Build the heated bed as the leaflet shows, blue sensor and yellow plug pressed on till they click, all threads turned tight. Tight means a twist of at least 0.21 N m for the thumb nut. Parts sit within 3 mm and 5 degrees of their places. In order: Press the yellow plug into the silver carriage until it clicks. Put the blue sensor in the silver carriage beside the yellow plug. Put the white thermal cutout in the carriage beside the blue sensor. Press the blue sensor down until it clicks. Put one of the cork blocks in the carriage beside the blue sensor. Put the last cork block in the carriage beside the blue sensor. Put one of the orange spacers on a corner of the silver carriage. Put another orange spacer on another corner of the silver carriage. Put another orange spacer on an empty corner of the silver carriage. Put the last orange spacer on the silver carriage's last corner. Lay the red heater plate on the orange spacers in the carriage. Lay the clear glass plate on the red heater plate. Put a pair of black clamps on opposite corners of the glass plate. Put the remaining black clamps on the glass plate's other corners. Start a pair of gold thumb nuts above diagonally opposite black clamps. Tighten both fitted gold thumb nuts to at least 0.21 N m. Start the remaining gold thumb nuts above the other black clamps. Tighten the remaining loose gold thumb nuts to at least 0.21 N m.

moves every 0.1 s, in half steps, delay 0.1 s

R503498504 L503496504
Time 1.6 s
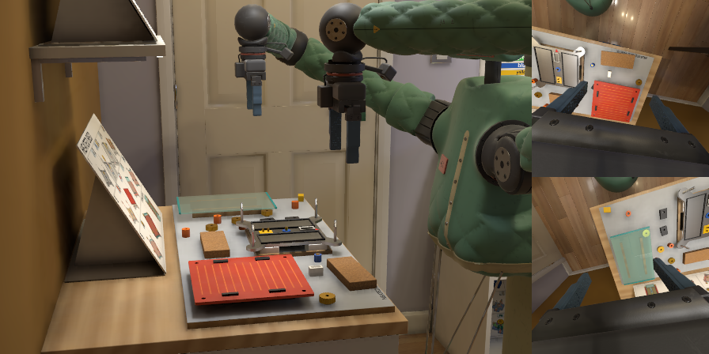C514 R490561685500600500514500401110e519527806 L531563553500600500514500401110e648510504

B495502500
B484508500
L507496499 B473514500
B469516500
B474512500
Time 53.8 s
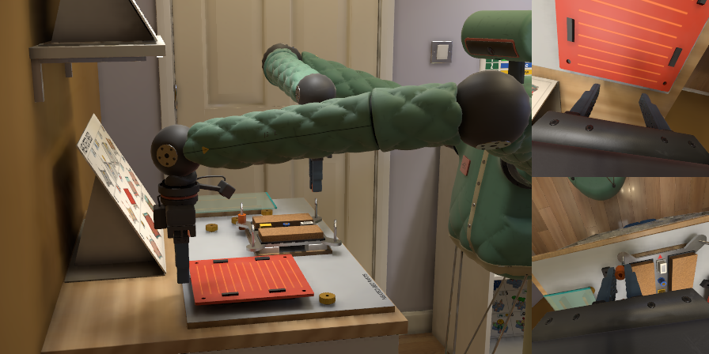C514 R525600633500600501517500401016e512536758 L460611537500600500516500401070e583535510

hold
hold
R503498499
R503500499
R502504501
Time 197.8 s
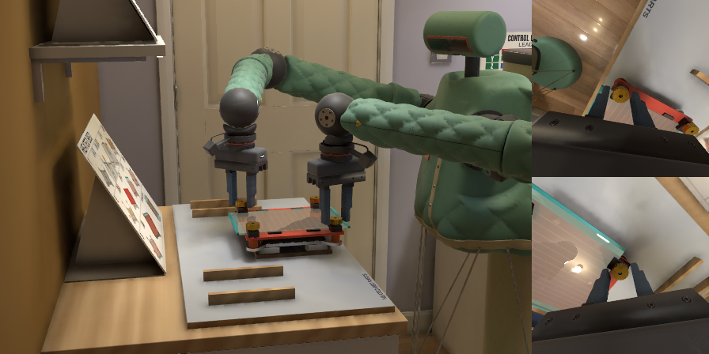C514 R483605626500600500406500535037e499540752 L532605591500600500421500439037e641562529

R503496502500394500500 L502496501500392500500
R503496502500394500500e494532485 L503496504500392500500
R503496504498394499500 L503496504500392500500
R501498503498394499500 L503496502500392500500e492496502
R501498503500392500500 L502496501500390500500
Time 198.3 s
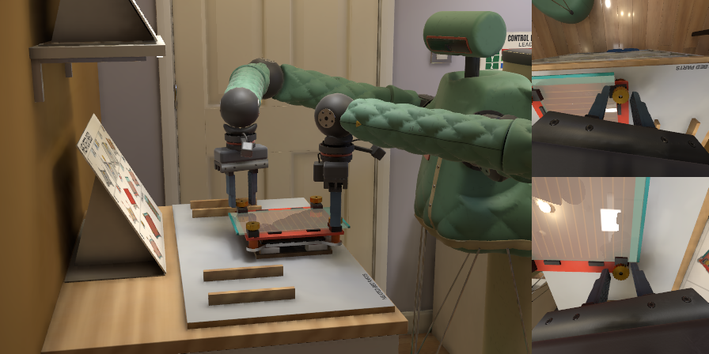C514 R483605626500600500418500442037e497547752 L532605591500600500509500400037e641561530

R502496501500390500500 L501496503500390500500
R502498501500394500500 L501496503500392500500e493496501
R501496503498392499500 L503496502500390500500
R503498504498394499500e497524489 L503496502500392500500
R503498502500398500500 L501494503500392500500
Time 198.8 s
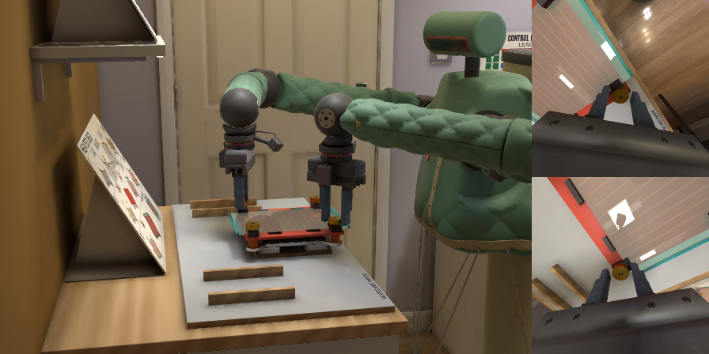C514 R483605626500600500504500400037e495553753 L532605591500600500589500454037e642561530

R502496501500432500500 L501496503500392500500
R501496503500476500500 L502498501500394500500e496500500
L502496501500392500500
L503496502500392500500
L503496504499422502500
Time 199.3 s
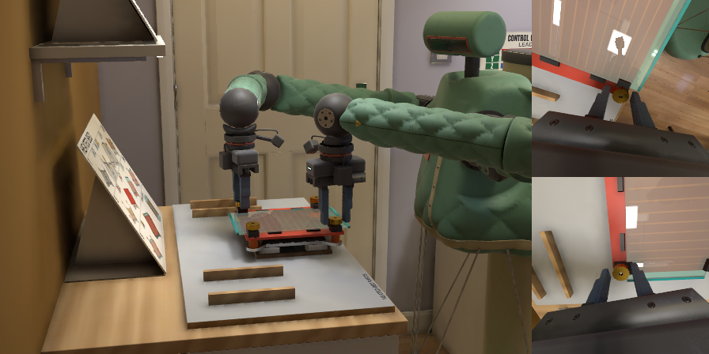C514 R483605626500600500534500406037e495554752 L532605591500600500587500550037e642560530

L503496504499466502500
hold
hold
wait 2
R503496502500500500463 L501498503500508500463
L501498503500522500500
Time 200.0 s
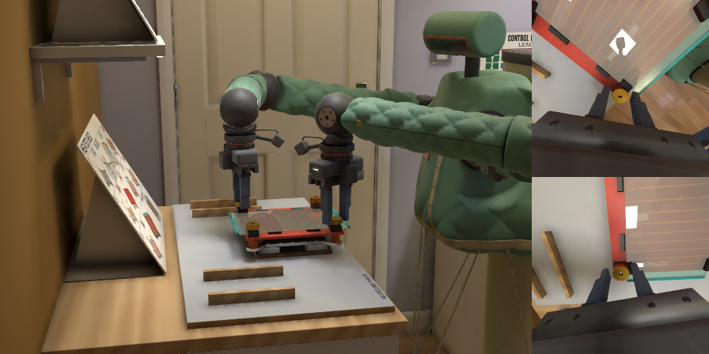C514 R483605626500600500533500406037e495554752 L532605591500600500578500562037e642559530

L502496501500556500500e490500501
R501498503 L503496502500588500500
R501498503500506500500 L503496502498604499500
R501498503500516500500 L503496502498610499500e491500500
R501498503499546502500 L503496502500610500500
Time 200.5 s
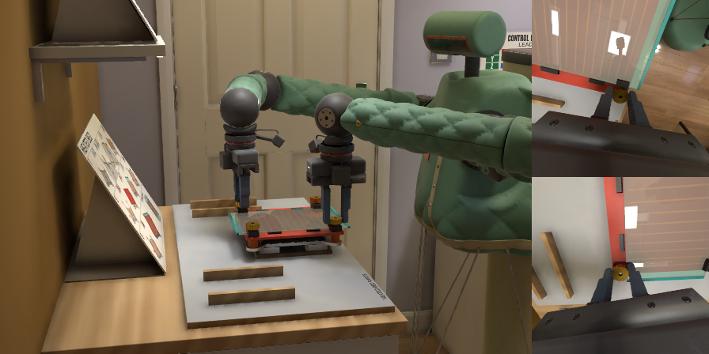C514 R483605626500600500531500405027e495554752 L532605591500600500600500499027e641560530

R501498503499582502500 L502496501500610500500
R501498503500602500500 L502496501500610500500
R501498503500608500500 L502496501500608500500
R501498503502610501500 L502496501500610500500e493502501
R500498504502608501500e509482484 L501496503500610500500
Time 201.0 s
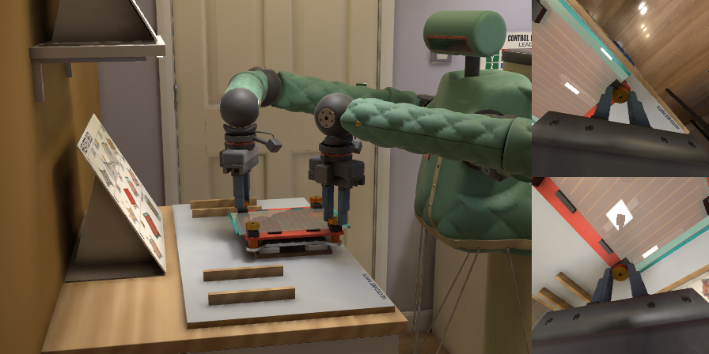C514 R483605626500600500454500411027e496550752 L532605591500600500553500415027e642561530

R500498504502608501500 L501496503500610500500
R502498505502608501500 L501496503499608502500
R502498505502610501500 L501496503499610502500
R503498504502608501500 L503496504500608500500e494506499
R503498504502610501500 L503496504500610500500
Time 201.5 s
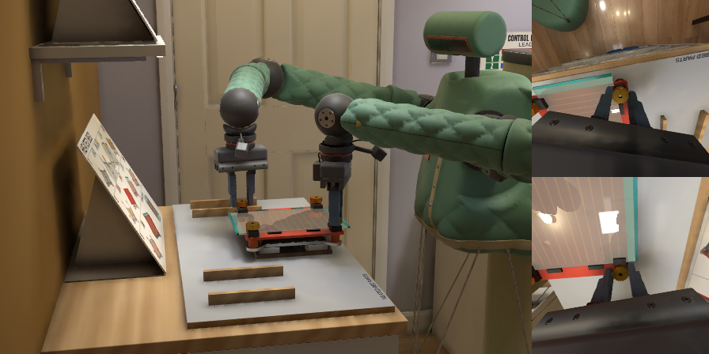C514 R483605626500600500400500490027e498543752 L532605591500600500457500410027e641562529

R503498504502608501500e513478482 L503496504500610500500
R503498504502608501500 L503496504500612500500
R503498504502608501500 L503496504500610500500
R504498505502610501500 L503496504500610500500
R504498505502608501500 L503496504500608500500
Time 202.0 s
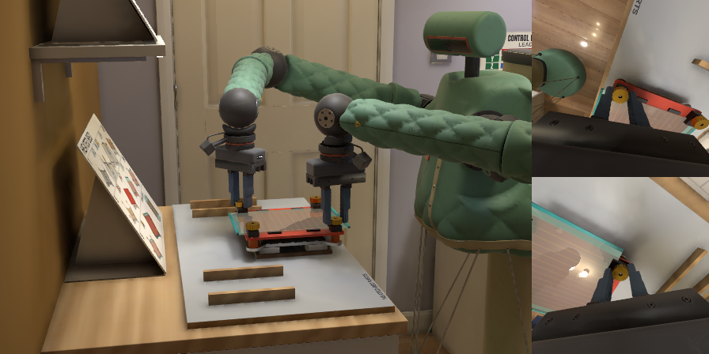C514 R483605626500600500437500578027e501535751 L532605591500600500401500488027e641562529

R504498505502606501500e517474478 L503496504500606500500e493506496
R504498505502586501500 L503496504500586500500
R503498504502568501500 L503496504502568501500
R501498503500550500500 L503496504500550500500
R501498503500538500500 L503496504500536500500
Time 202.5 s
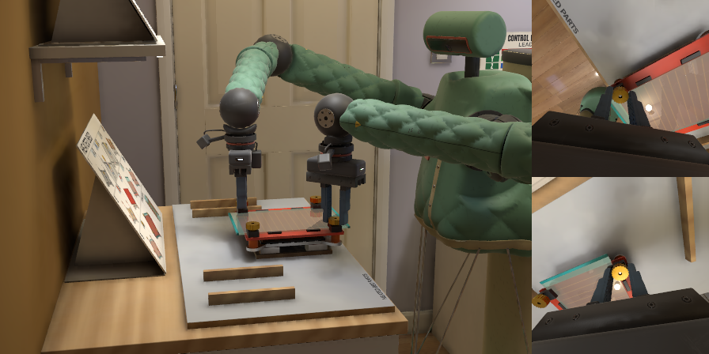C514 R483605626500600500511500599027e504528750 L532605591500600500423500563026e641563529

R503498504500526500500 L503496504500526500500
R503498504500518500500 L503496504500518500500
R503498504500510500500 L503496504500510500500
hold
hold
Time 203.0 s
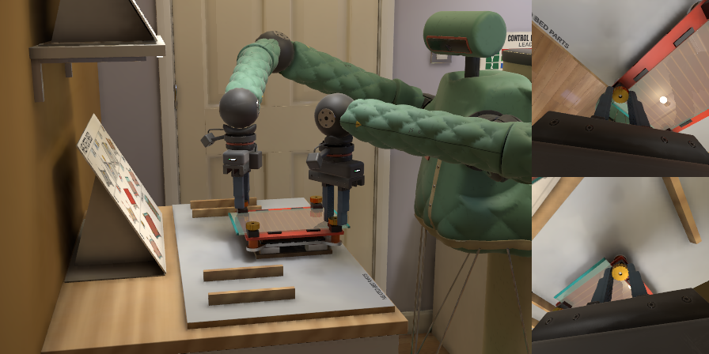C514 R483605626500600500527500596027e505527750 L532605591500600500435500576026e641563529

L503496504500516500500
L503496504500534500500
L503496502500538500500
L501496503500530500500
L501496503500518500500
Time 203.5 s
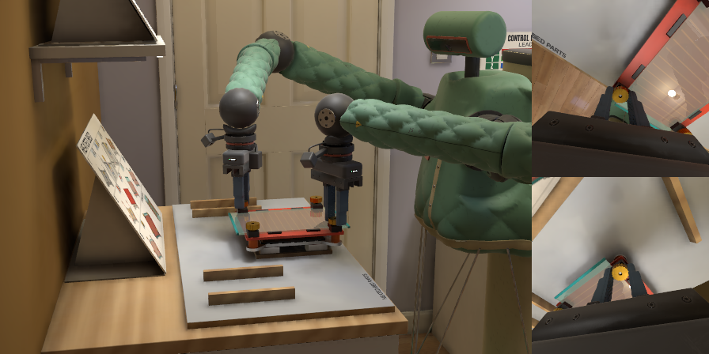C514 R483605626500600500528500596027e505527750 L532605591500600500452500588026e641563529

hold
hold
L501496503500530500500
L501496503500556500500
L501496503500560500500
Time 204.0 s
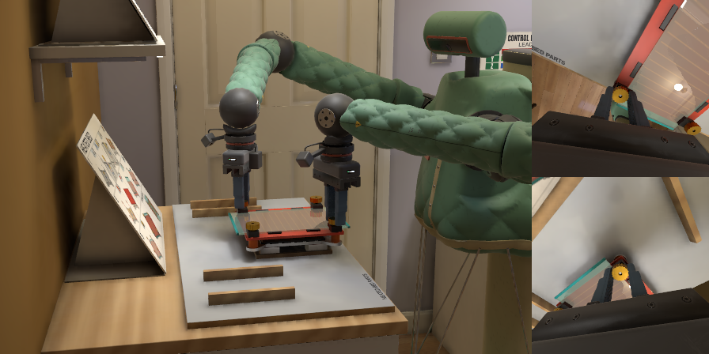C514 R483605626500600500528500596027e505527750 L532605591500600500469500595026e641562529

L503496504500550500500
L503496504500528500500
hold
hold
R503496504
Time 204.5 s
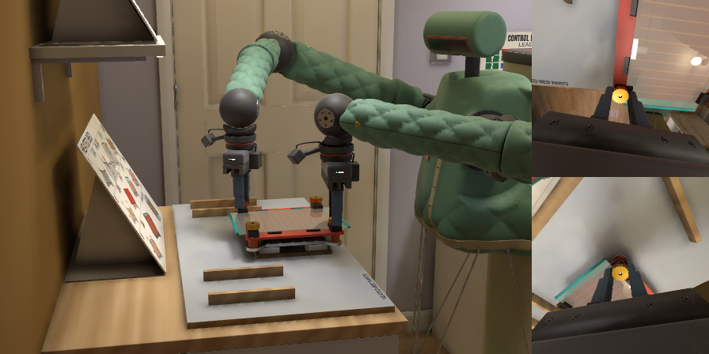C514 R483605626500600500528500596027e505527750 L532605591500600500496500600027e641562529

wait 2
R503496504500500500500
R503496504500500500514 L501496503500502500513
hold
R501496503
hold
R502498501
hold
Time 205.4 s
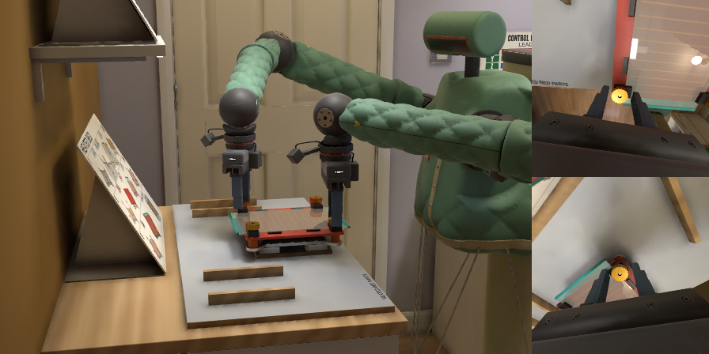C514 R483605626500600500528500596041e505527750 L532605591500600500497500600040e641562529

R503496504 L503494502
R503480504 L503480504
R503460504 L503460502
R502444522 L509446484
R504442546 L519442462
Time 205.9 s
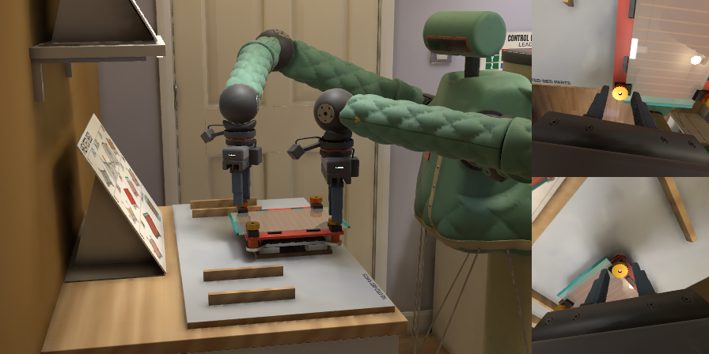C514 R483600626500600500528500596041e506524752 L532600590500600500497500600040e642561530

R504440562500502500500 L525444448
R506442570 L528444438
R504448566 L526450441
R503452564 L524452445
R504464550 L519462458
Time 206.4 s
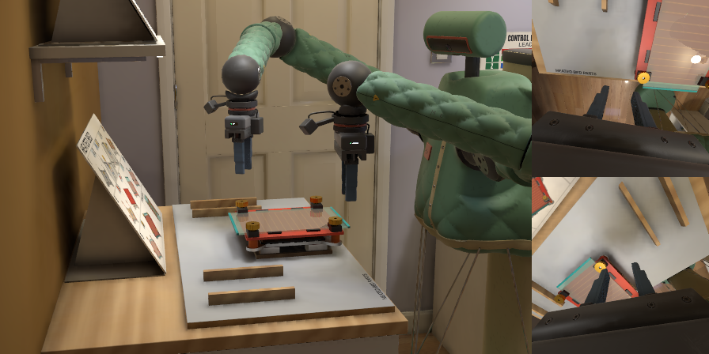C514 R484586642500600499529501596041e507515769 L538586576500600500497500600040e649570529

R503470539 L514472467
R503482520 L509482484
R501490510
L502496501
hold
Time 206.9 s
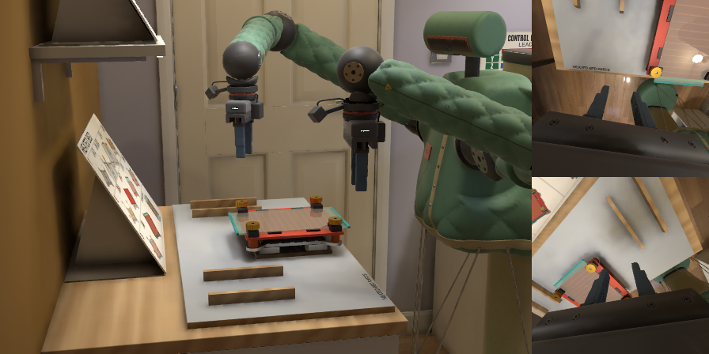C514 R484581649500600500529500596041e507513774 L541582570500600500497500600040e650572529

R503498504
hold
hold
hold
hold
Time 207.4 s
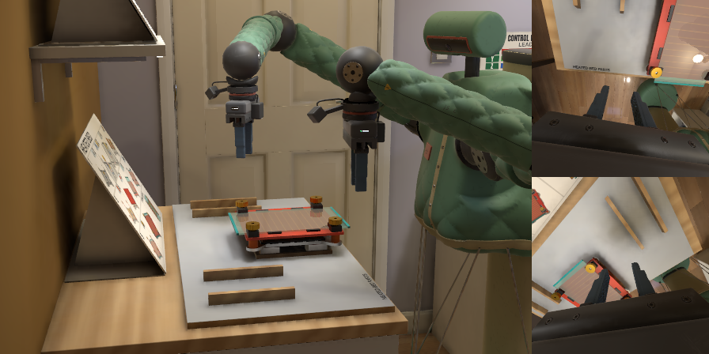C514 R484582649501600500529500596041e507513774 L541582570500600500497500600040e650572529

hold
hold
hold
hold
hold
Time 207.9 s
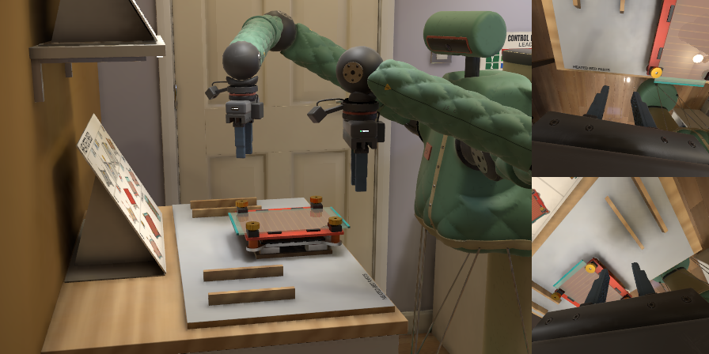C514 R484582649501600500529500596041e507513774 L541582570500600500497500600040e650572529

done
